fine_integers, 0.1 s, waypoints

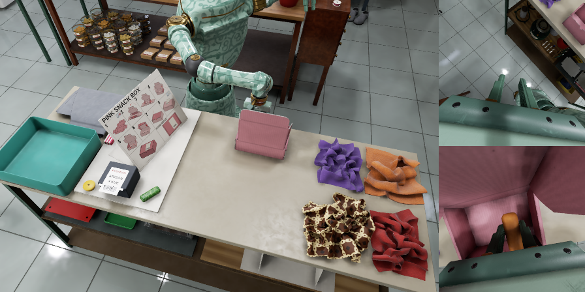R 686 -207 899, 16 -19 -97, -77 -63 0, 31. L 372 371 1124, 46 -12 -88, -26 -97 0, 30. Base. Camera 1364 -856 1927, -51 35 -78, 57 82 0
68630,-20719,89861,27266,-12927,3409,3092,37225,37101,112369,29594,-3866,7480,3002,0,0,0

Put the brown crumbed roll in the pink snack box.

68232,-21359,88472,27303,-13002,3392,3016,37162,37015,112415,29653,-3877,7467,3002,13,85,1
